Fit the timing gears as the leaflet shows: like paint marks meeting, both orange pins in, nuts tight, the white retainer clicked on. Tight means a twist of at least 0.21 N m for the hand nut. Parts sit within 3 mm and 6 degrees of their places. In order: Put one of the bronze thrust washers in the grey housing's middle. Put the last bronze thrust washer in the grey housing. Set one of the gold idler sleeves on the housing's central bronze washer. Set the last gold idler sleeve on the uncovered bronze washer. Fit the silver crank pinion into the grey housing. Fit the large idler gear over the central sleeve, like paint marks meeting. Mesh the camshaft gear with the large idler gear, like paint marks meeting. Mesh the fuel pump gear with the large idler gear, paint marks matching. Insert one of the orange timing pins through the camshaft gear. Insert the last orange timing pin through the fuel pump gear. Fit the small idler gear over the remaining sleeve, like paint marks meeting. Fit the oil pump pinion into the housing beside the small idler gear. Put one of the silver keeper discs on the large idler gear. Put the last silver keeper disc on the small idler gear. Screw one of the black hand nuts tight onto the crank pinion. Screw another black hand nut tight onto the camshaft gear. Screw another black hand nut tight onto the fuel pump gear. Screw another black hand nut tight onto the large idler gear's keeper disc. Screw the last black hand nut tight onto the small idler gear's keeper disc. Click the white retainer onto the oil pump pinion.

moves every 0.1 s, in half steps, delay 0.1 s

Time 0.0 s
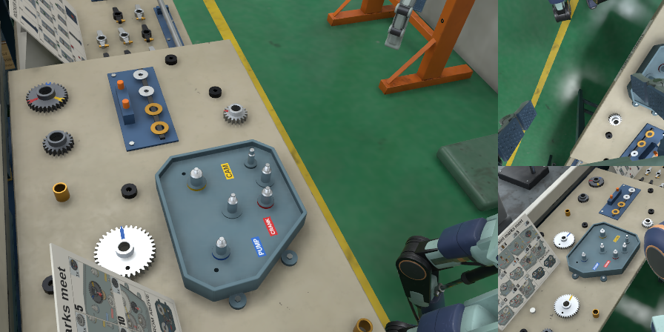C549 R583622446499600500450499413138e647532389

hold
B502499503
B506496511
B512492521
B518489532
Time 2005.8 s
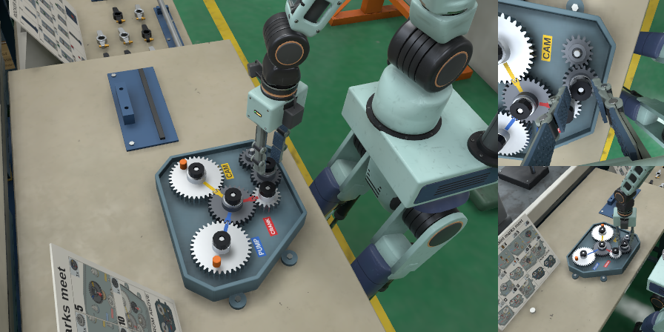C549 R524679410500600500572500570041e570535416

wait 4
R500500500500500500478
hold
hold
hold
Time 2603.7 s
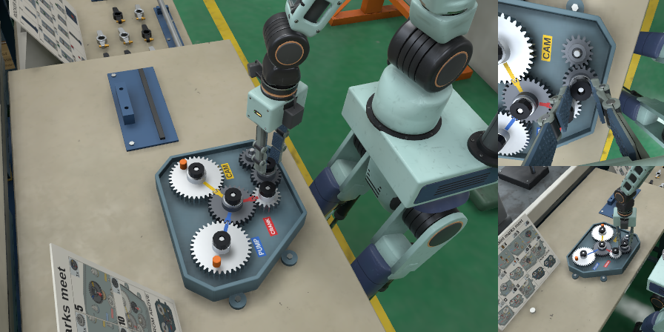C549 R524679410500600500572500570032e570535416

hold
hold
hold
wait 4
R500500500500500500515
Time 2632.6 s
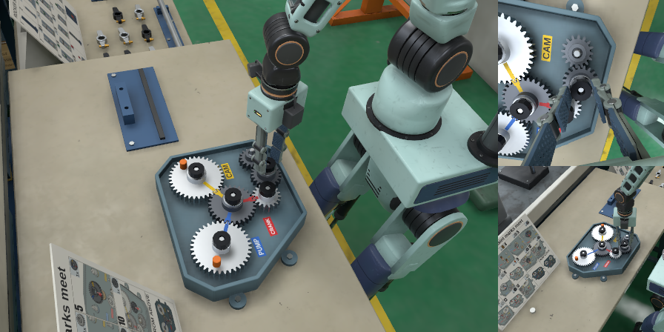C549 R524679410500600500572500570032e570535416

hold
hold
hold
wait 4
R500500500500500500514
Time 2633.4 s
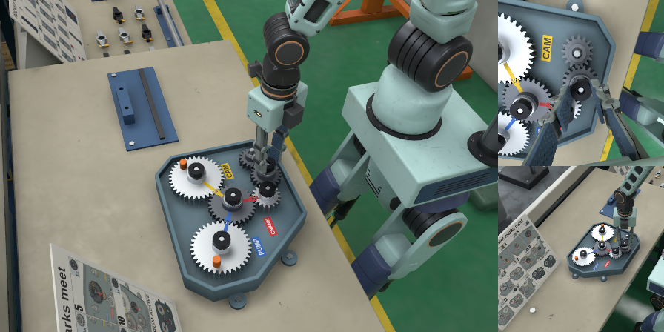C549 R524679410500600500572500570031e570535416

R500500500500500500509
hold
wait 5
R500500500500500500478
hold
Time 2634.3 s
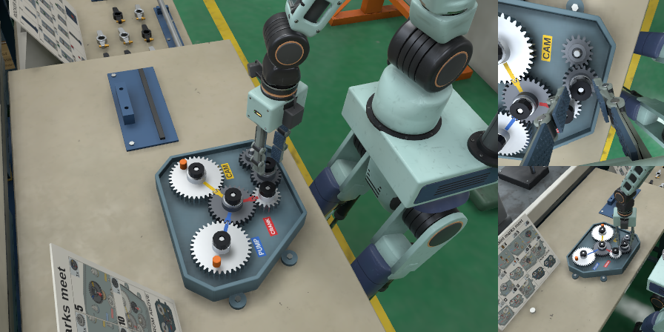C549 R524679410500600500572500570041e570535416

hold
hold
hold
hold
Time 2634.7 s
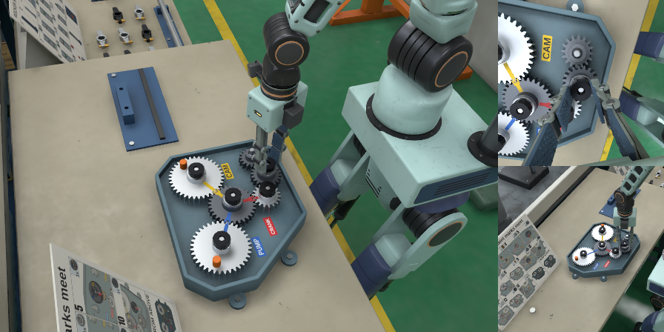C549 R524679410500600500572500570032e570535416

hold
hold
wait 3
R500500500500500500514
R500500500500500500509
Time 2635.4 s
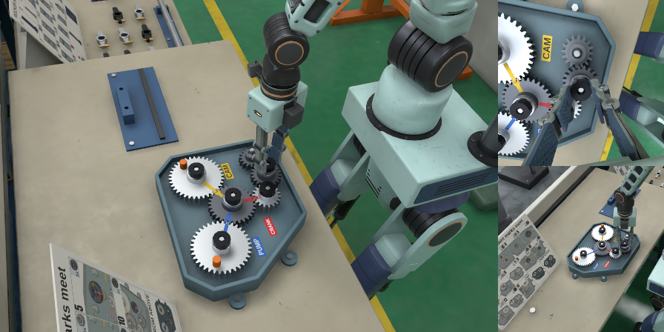C549 R524679410500600500572500570032e570535416

hold
hold
hold
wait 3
R500500500500500500478
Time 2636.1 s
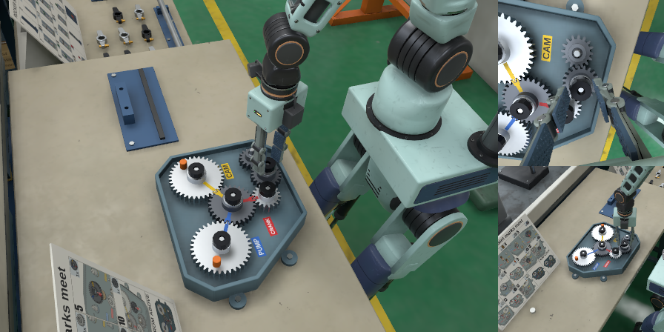C549 R524679410500600500572500570040e570535416

hold
hold
hold
hold
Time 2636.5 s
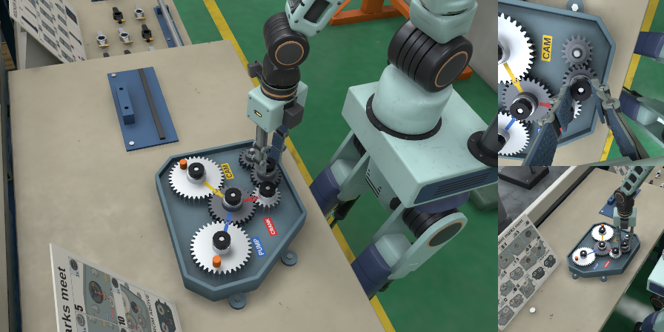C549 R524679410500600500572500570032e570535416

hold
hold
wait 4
R500500500500500500514
R500500500500500500509
